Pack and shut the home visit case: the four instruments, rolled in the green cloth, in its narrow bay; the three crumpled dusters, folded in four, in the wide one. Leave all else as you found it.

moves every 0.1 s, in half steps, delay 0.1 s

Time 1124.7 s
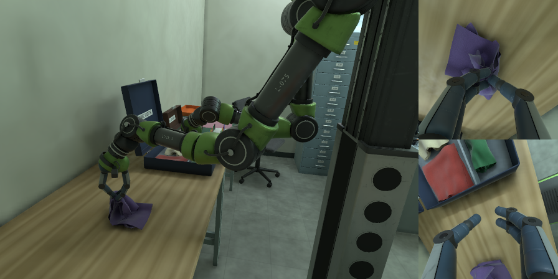C518 R482598508490596525587521456025t500478646i512520647m488520647e589561488 L431611440498600503403499475000t500508645i512496646m488496646e523552399

L571432505502504506500
L571430505502504506500
L573430506502504506500
L575432504502504508500
L576434503500504506500
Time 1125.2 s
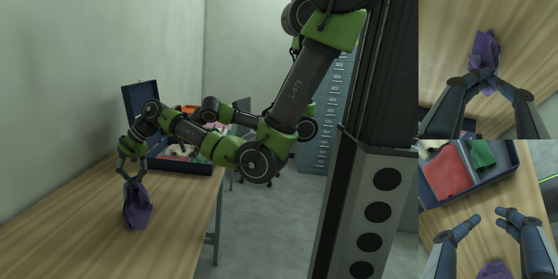C518 R482598508490596525587521456025t500478646i512520647m488520647e589561488 L444598441493600505403495477000t500508645i512496646m488496646e536557394

L578438502500504506500
L580440502500504506500
L582442501500504506500
L584444499500504506500
L586448500500506506500
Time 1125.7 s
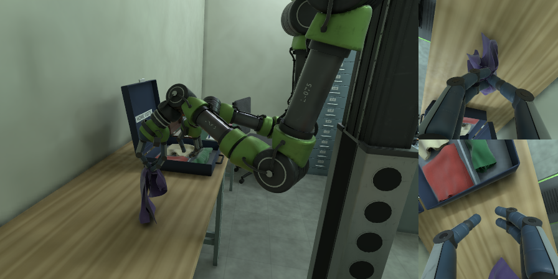C518 R482598508490596525587521456025t500478646i512520647m488520647e589561488 L461584442488599506403489480000t500508645i512496646m488496646e548560388

L587454497500506506500
L589464497
L592474494502504506500
L596486493502502506500
L598496490500502506500
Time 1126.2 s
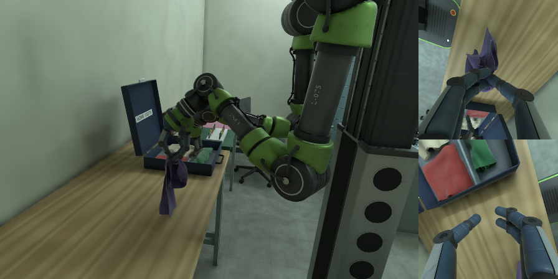C518 R482598508490596525587521456025t500478646i512520647m488520647e589561488 L477577442484598507403485483000t500508645i512496646m488496646e555561383

L599500489500502506500
L599502488499504504500
L601502489500504506500
L599502489
L599502489500502506500
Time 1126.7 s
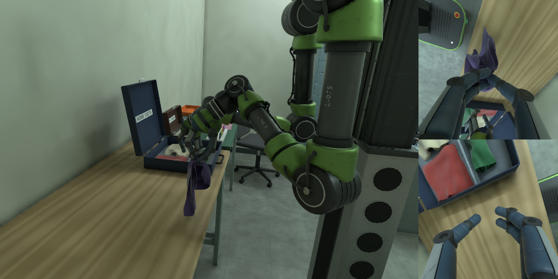C518 R482598508490596525587521456025t500478646i512520647m488520647e588561488 L499576439478597507403480485000t500508645i512496646m488496646e564561367

L595504489
L585512490501502504500
L571520492501502502500
L553532494
L536540495499500496500
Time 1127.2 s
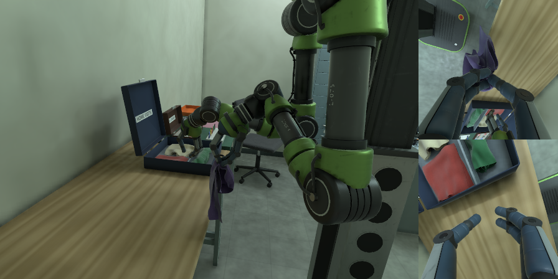C518 R482598508490596525587521456025t500478646i512520647m488520647e588561488 L515578438475597508404476486000t500508645i512496646m488496646e564559357

L522546497500500494500
L514548498
L508548499501500496500
L504546499501500496500
L498544501501500496500
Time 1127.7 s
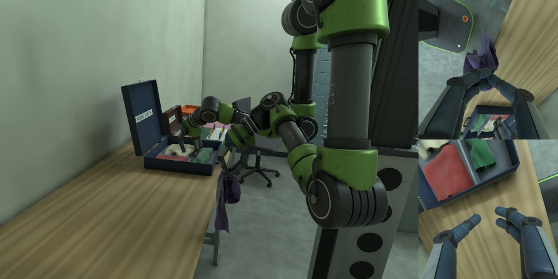C518 R482598508490596525587521456025t500478646i512520647m488520647e588561488 L520588437478597507403479487000t500508645i512496646m488496646e563558353

L496542499503500495500
L494538500501500496500
L496534499
L496526501501502497500
L498518501
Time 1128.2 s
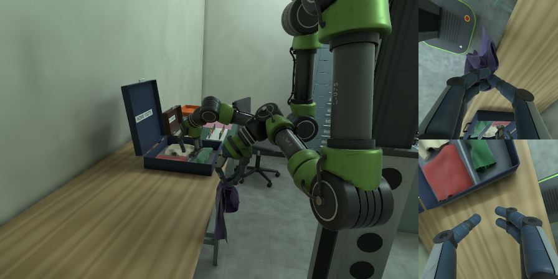C518 R482598508490596525587521456025t500478646i512520647m488520647e588561488 L519595437481598508403482486000t500508645i512496646m488496646e564557352

hold
L502504499500500500500
hold
hold
hold
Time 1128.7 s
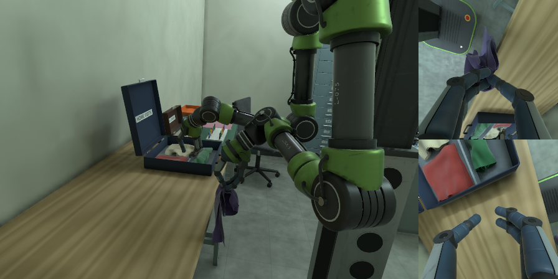C518 R482598508490596525587521456025t500478646i512520647m488520647e588561488 L518598437481598508402483487000t500508645i512496646m488496646e565557351

hold
hold
L501500502
hold
hold
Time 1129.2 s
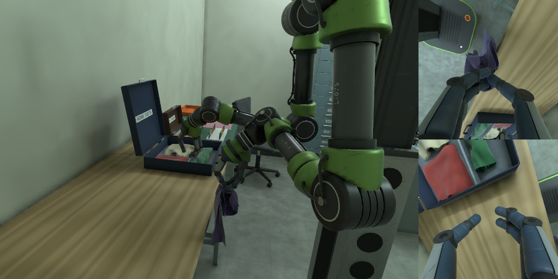C518 R482598508490596525587521456025t500478646i512520647m488520647e588561488 L518598437481598508402483487000t500508645i512496646m488496646e565557352

hold
L502498499
hold
L500500500
L494502500
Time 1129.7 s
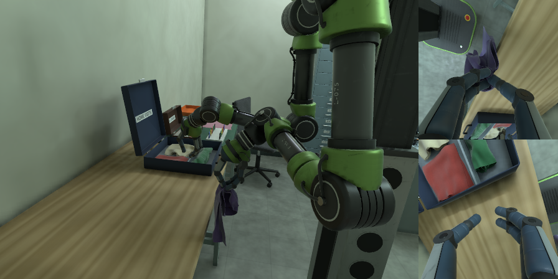C518 R482598508490596525587521456025t500478646i512520647m488520647e588561488 L518598437481598508402483487000t500508645i512496646m488496646e565557352

L488506502499498498500
L480510502
L472512505501498496500
L468514504501498496500
L462514506501498496500
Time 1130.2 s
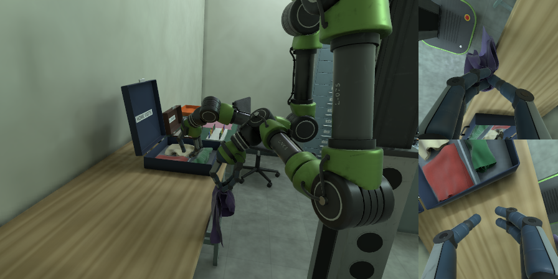C518 R482598508490596525587521456025t500478646i512520647m488520647e588561488 L514600438483598508402484486000t500508645i512496646m488496646e566558354

L459512504501498496500
L456510506501496496500
L453506504
L451502503499496496500
L448500502499496496500
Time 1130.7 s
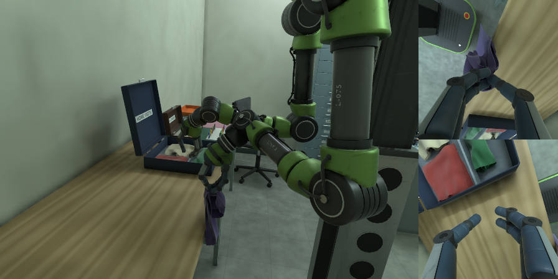C518 R482598508490596525587521456025t500478646i512520647m488520647e588561488 L506602439486599508402488484000t500508645i512496646m488496646e567559359

L446500502499496496500
L446500502501496496500
L444502503501496496500
L442502502501496496500
L441504500498496494500
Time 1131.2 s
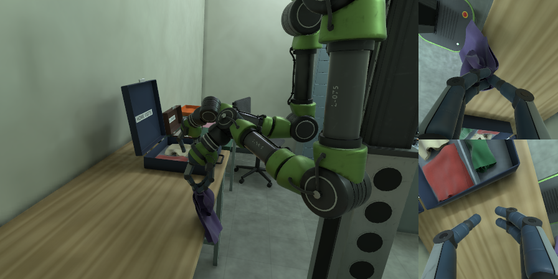C518 R482598508490596525587521456025t500478646i512520647m488520647e588561488 L494602440490599508402491481000t500508645i512496646m488496646e566561367

L439504500498496494500
L437506501500496494500
L435506500500496494500
L435506500500496494500
L435506500500496494500
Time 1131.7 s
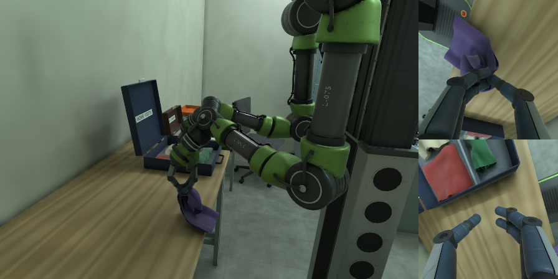C518 R482599508490596525587521456025t500478646i512520647m488520647e588561488 L482604440495600507402496479000t500508645i512496646m488496646e561561376

L435508500500496494500
L434510498
L432512496499496498500
L430516497497496499500
L428518498
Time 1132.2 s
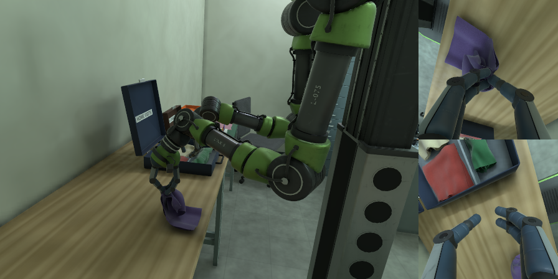C518 R482598508490596525587521456025t500478646i512520647m488520647e589561488 L468606440498600507403500476000t500508645i512496646m488496646e552561384

L428520498497496499500
L427520496
L427520496498496501500
L429518495496498501500
L430518497496498501500
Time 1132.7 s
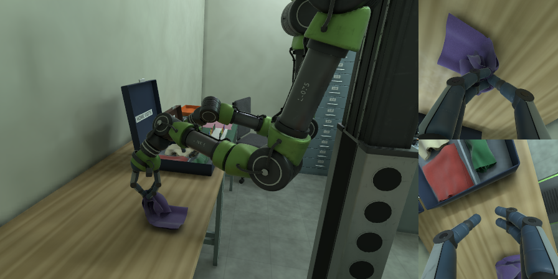C518 R482599508490596525587521456025t500478646i512520647m488520647e589561488 L453610439499600505403501474000t500508645i512496646m488496646e542559391

L432520496496498501500
L434520496
L438522497498500501500
L440520496498500501500
L441522498496500499500
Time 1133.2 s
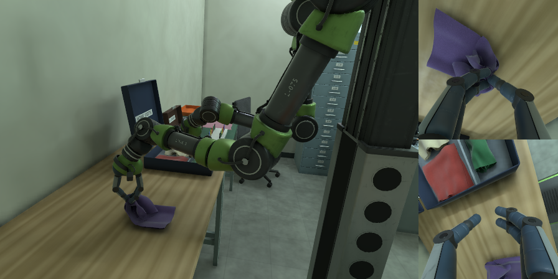C518 R482598508490596525587521456025t500478646i512520647m488520647e589561488 L438615439500600502404500473000t500508645i512496646m488496646e529555397

L441520498
L442520497
L447520498498500501500
L451518499
L455518497
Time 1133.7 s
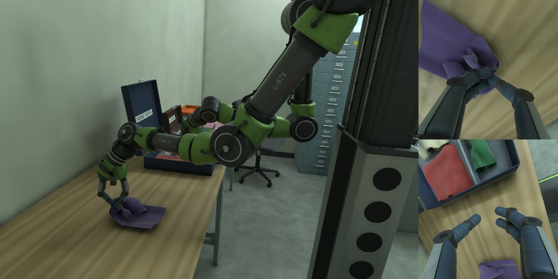C518 R482599508490596525587521456025t500478646i512520647m488520647e589561488 L427620439500600500404500473000t500508645i512496646m488496646e520550401

L461516498
L466514498
L475510500
L483506499
hold
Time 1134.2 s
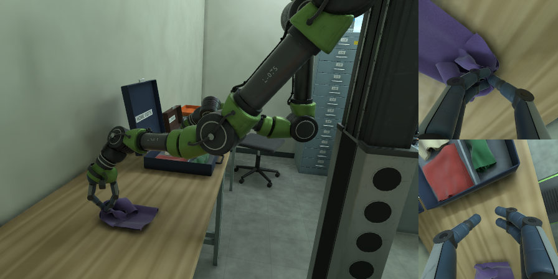C518 R482598508490596525587521456025t500478646i512520647m488520647e589561488 L419623439500600500404500473000t500508645i512496646m488496646e511544404

hold
L499498498
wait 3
Lt500475484i500519489m500518490
Lt500490493i500505495m500504496
Lt500509499i500488499m500487500
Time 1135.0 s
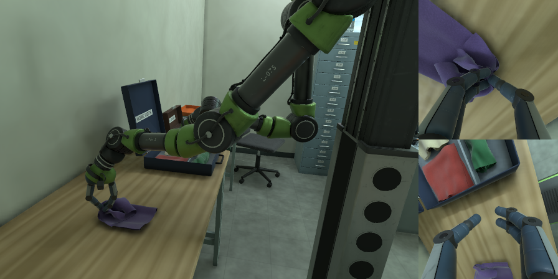C518 R482599508490596525587521456025t500478646i512520647m488520647e589561488 L418623439500600500404500473000t500508645i512496646m488496646e509543404

Lt500516501i500482500m500481501
Lt500519502i500480501m500479502
Lt500513502i500487502m500487502
Lt500504501i500495501m500495501
hold
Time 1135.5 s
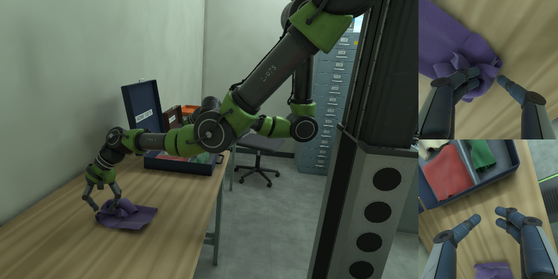C518 R482598508490596525587521456025t500478646i512520647m488520647e589561488 L418623439500600500404500473032t500525645i512476646m488476647e509543404

Lt500499500i500501500m500501500
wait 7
R500500494498500501500 L504496499
R500502487498498501500 L503492497
R496506474496496501500 L505486496
R494510462494492502500 L505478496
R492514450490490501500 L510470493503504501500
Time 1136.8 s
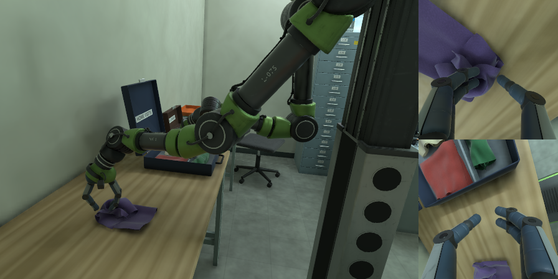C518 R482599506489597524588520456025t500478646i512520647m488520647e589561488 L419622438500600500404500473030t500524646i512477647m488477647e510544404

R490516442488488502500 L519466488503508501500
R490518436487486500500 L530462482505514503500
R490518434487486500500 L539458477506518505500
R489518432487486500500 L548460472508520506500
R489518432487488500500 L552464471508522506500
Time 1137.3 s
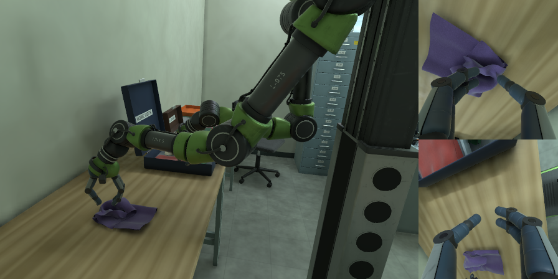C518 R479603493487598514591517463025t500478646i512520647m488520647e588561489 L424614435498600504402498482030t500524646i512477647m488477647e520551398

R487518433487488500500 L558472471508522506500
R488520435487488500500 L560480471508522504500
R488520435489488499500 L564492471506520505500
R490520434489488499500 L564500471505518503500
R490520434489488499500 L566504471505518503500
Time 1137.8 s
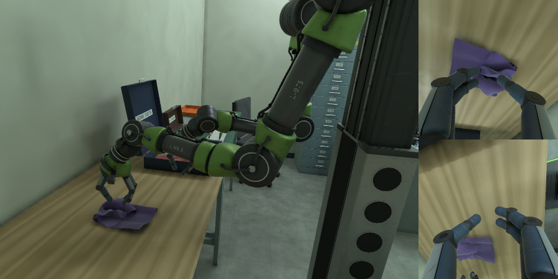C518 R476607481487599506594514469025t500478646i512520647m488520647e585561489 L435611430495600508400496495030t500524646i512477647m488477647e532557391

R492520435491488499500 L566506471505516503500
R490520436491490499500 L568506470507516502500
R491520433491490499500 L567508472507516502500
R491520433491490497500 L565510473507516502500
R491522433491490497500 L562512476505514503500
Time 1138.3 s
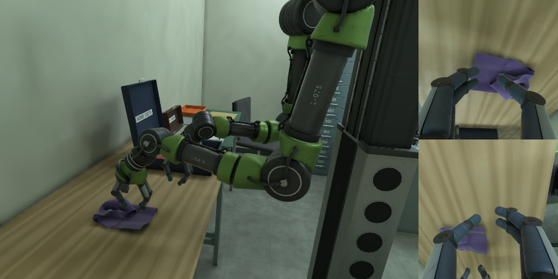C518 R474611467488599499596512476025t500478646i512520647m488520647e581561489 L448612424495599513400494506030t500524646i512477647m488477647e547561383

R490520434492490496500 L558516479504510501500
R490522436493490498500 L554518485503508501500
R491518440493490498500 L549520489502506499500
R492516448493492498500 L543520491
R496512459 L533516492502504499500
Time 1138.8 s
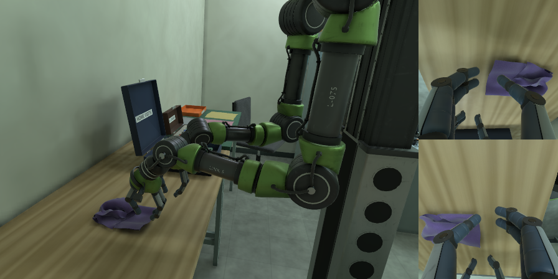C518 R472616454490599494598508482025t500478646i512520647m488520647e575562487 L459616421495599516401493513030t500524646i512477647m488477647e559562378

R497508471496496499500 L523510495
L514504498
hold
hold
hold
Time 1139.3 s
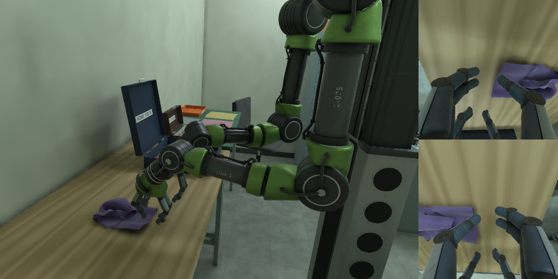C518 R471617449491599491598507484025t500478646i512520647m488520647e573561486 L462617420495598517401493514030t500524646i512477647m488477647e563561377

L502500499
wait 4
R501500502
hold
hold
hold
L501500497502498499500
L503502495506494500500
L505504488514490498500
L505508484520484498500
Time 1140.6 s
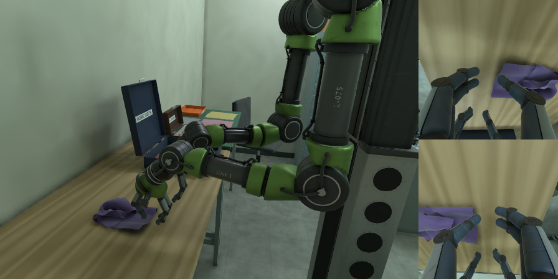C518 R471617450491599491598507484025t500478646i512520647m488520647e573561486 L462618419495598518401493513030t500524646i512477647m488477647e564561377

L505510477527480498500
L505512475532476500500
L505514471534474502500
L507514470534474502500
L506514473532476502500
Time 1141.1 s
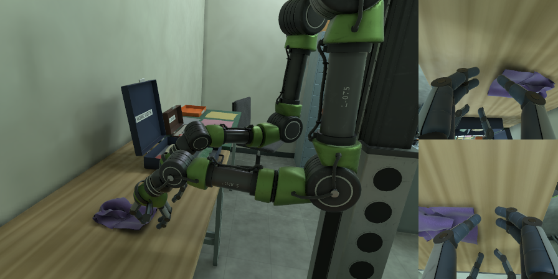C518 R471617450491599491598507484025t500478646i512520647m488520647e573561486 L463620416493594534400493498030t500524646i512477647m488477647e568561376

L507512477528478504500
L505510484522482503500
L505506488516488503500
hold
hold
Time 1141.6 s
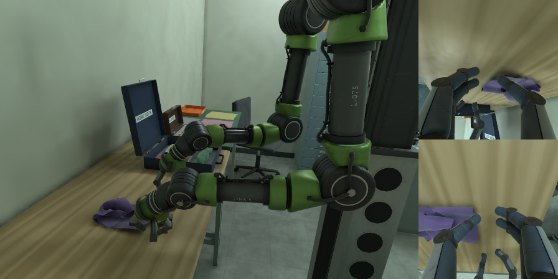C518 R471617450491599491598507484025t500478646i512520647m488520647e573561486 L464622412485585550402493483030t500524646i512477647m488477647e574560377

L502500499
hold
hold
R498498501t500498500i500503500m500503500 L497498503497500499500
R494498500499500498500 L492494509495504497500
R483498499 L484490516488508495500
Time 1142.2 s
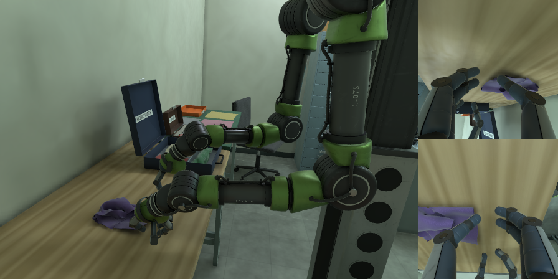C518 R471617450491599491598507484025t500478646i512520647m488520647e573561486 L464623411484585551402493482030t500524646i512477647m488477647e574560377

R472498496499498496500 L476486524481514493500
R461498496498498494500 L466484532472518492500
R455498496500498494500 L460480538468520491500
R453498496500498494500 L458478541465522490500
R453500496500498494500 L459478542466522492500
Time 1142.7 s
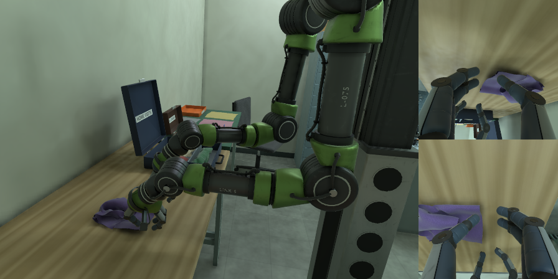C518 R465617449494599490599504485029t500476646i512523647m488523647e566561484 L458620416492591540400495492030t500524646i512477647m488477647e564561377

R457502497498498494500 L462484539468522493500
R461504496498498494500 L465492536473518494500
R463508497 L470502531478516497500
R468512498499498496500 L474510529482512497500
R472516498 L477516526485510499500
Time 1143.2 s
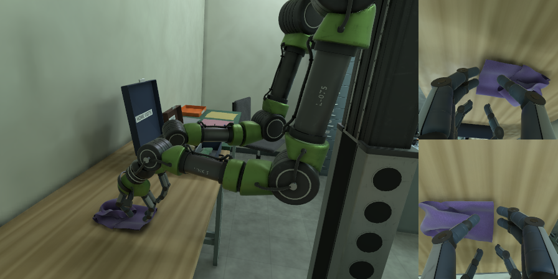C518 R456618448499599490599500486029t500476646i512523647m488523647e556559480 L451618423501598520400500506030t500524646i512477647m488477647e549561382

R477516499499498498500 L480518523487508498500
R481518500 L485518517489506499500
R485518499 L490520514494506500500
R491520499 L494520508
R497520499500500500500 L497520503498502501500
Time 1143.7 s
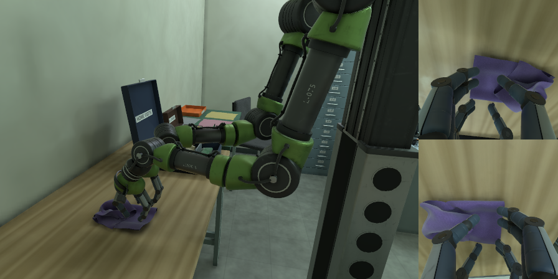C518 R451622448501599489599498487029t500476646i512523647m488523647e550557479 L446622427504599511401502512030t500524646i512477647m488477647e542560386

R500518500 L501520502
R502516499 L500516500
R503512501 L503514501
R503508501
hold
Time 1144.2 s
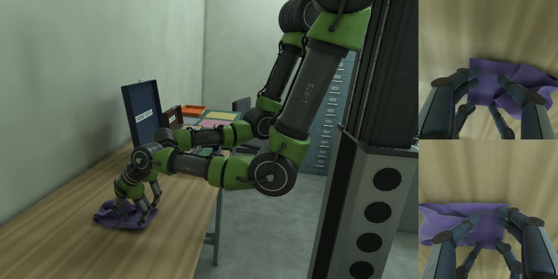C518 R450626448501599489599498487029t500476646i512523647m488523647e549557478 L446626428504599510401502513030t500524646i512477647m488477647e541559386

L502500499
L502500499
R502500499
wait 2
R503502501 L503502501
R503504503i500500499 L503504501
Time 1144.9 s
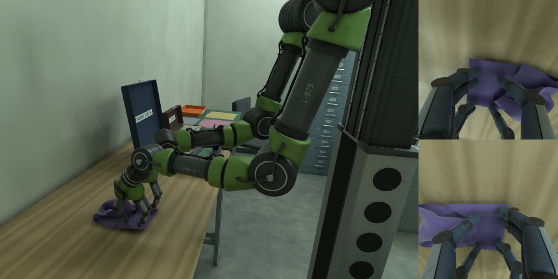C518 R450627448501599489599498487029t500476646i512523647m488523647e548557478 L446627428504599510401502513030t500524646i512477647m488477647e541559386

R503508503 L503506501
R503508503 L501506502
hold
R503504501i500503501 L501502502
hold
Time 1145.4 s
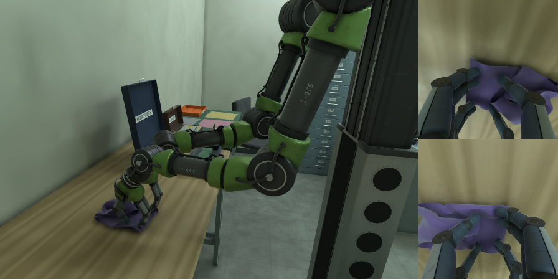C518 R450628448501599489599498487029t500476646i512522646m488523647e548557478 L446628428504599510401502513030t500524646i512477647m488477647e540559386

Ri500503501
hold
Ri500502501
hold
R500500500 L502500499
R502502499 L502502499
R502504499 L503506501
R502506499 L503508501
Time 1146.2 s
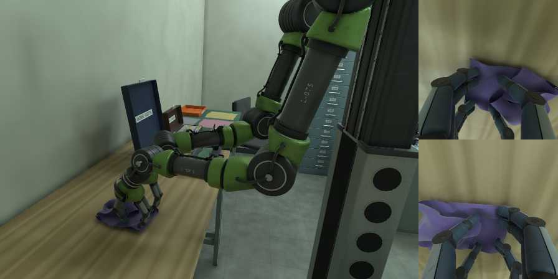C518 R450628448501599489599498487030t500476646i512524647m488523647e548557478 L446628428504599510401502513030t500524646i512477647m488477647e540559386

R502508499i500499500 L503508501
R502506499 L503508501
R502506499 L503508501
R502506499
Rt500499499 L502506499
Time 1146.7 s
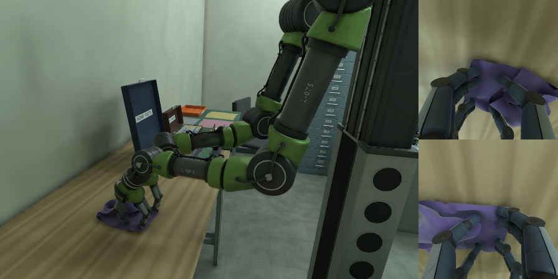C518 R450629448501599489599498487030t500476646i512523647m488523647e548557478 L446629428504599510401502513030t500524645i512477646m488477647e540559387

L502504499i500500501
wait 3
Li500500501
hold
Rt500500501
hold
Li500500501
Rt500504500i500496501m500496500 Lt500496500i500504501m500505500
Rt500505500m500495500 Lt500495500
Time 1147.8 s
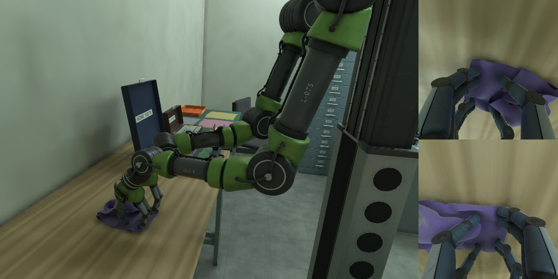C518 R450630448501599490599498487030t500476646i512523646m488523647e548557478 L446629428504599510401502513030t500524645i512477646m488477647e540559387

Rt500505500i500495500m500495500 Li500505500m500506500
R501504502t500505500i500495500m500495500 Lt500495500i500506500m500506500
Rt500505500i500495500m500495500 Lt500495500m500506500
R501502502t500505500i500495500m500495500 Lt500495500i500505500m500506500
Rt500506500i500495500m500495500 Lt500495500i500505500m500506500
